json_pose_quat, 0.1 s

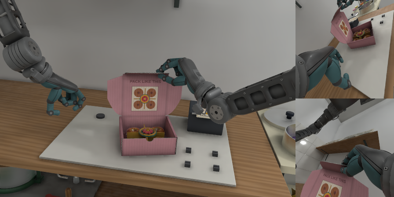R 164 74 228, 36 89 -27, 29 17 94, 0, tips 16 39 123, 23 51 126, 7 50 125, -10 42 56. L 35 332 100, 1 0 -100, -83 56 -1, 26, tips 16 -18 107, 16 -75 108, 6 -44 74, -10 -40 66. Base. Camera -695 -104 497, 90 23 -38, 27 -96 5
{"right": {"position": [0.164, 0.074, 0.228], "rotation": [0.053, 0.230, 0.764, 0.601], "gripper": 0.000, "thumb": [0.016, 0.039, 0.123], "index": [0.023, 0.051, 0.126], "middle": [0.007, 0.050, 0.125], "ring": [-0.010, 0.042, 0.056]}, "left": {"position": [0.035, 0.332, 0.100], "rotation": [0.005, -0.471, 0.882, -0.003], "gripper": 0.026, "thumb": [0.016, -0.018, 0.107], "index": [0.016, -0.075, 0.108], "middle": [0.006, -0.044, 0.074], "ring": [-0.010, -0.040, 0.066]}, "base": [0.000, 0.000, 0.000]}

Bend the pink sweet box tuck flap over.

{"right": {"position": [0.166, 0.075, 0.218], "rotation": [0.138, 0.150, 0.729, 0.654], "thumb": [0.016, 0.052, 0.118], "index": [0.020, 0.040, 0.121], "middle": [0.006, 0.043, 0.121]}, "left": {"rotation": [0.006, -0.472, 0.882, -0.002], "thumb": [0.017, -0.019, 0.107], "middle": [0.006, -0.043, 0.074]}}
